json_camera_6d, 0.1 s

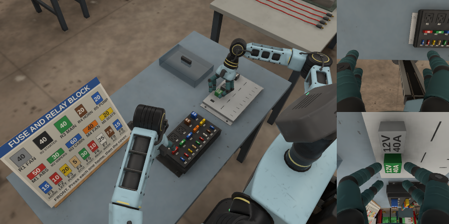R 226 -92 1248, -29 79 54, 74 54 -39, 36, tips 18 -26 131, 19 26 131, -19 25 131, -19 -26 131. L -42 145 843, 2 58 82, 66 -62 43, 112, tips 19 66 131, 19 -66 131, -19 -66 131, -19 66 131. Base. Camera 1026, -2 -58 -82
{"right": {"position": [0.226, -0.092, 1.248], "rotation": [0.602, -0.290, 0.744, 0.744, 0.541, -0.392], "gripper": 0.036, "thumb": [0.018, -0.026, 0.131], "index": [0.019, 0.026, 0.131], "middle": [-0.019, 0.025, 0.131], "ring": [-0.019, -0.026, 0.131]}, "left": {"position": [-0.042, 0.145, 0.843], "rotation": [-0.753, -0.530, 0.391, 0.658, -0.621, 0.426], "gripper": 0.112, "thumb": [0.019, 0.066, 0.131], "index": [0.019, -0.066, 0.131], "middle": [-0.019, -0.066, 0.131], "ring": [-0.019, 0.066, 0.131]}, "base": [0.000, 0.000, 0.000]}

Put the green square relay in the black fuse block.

{"right": {"position": [0.225, -0.092, 1.248], "rotation": [0.601, -0.285, 0.747, 0.744, 0.541, -0.392], "gripper": 0.034, "thumb": [0.018, -0.024, 0.131], "index": [0.019, 0.023, 0.131], "middle": [-0.019, 0.023, 0.131], "ring": [-0.019, -0.023, 0.131]}, "left": {"position": [-0.042, 0.145, 0.843], "rotation": [-0.753, -0.530, 0.391, 0.658, -0.621, 0.425], "gripper": 0.112, "thumb": [0.019, 0.066, 0.131], "index": [0.019, -0.066, 0.131], "middle": [-0.019, -0.066, 0.131], "ring": [-0.019, 0.066, 0.131]}, "base": [0.000, 0.000, 0.000]}
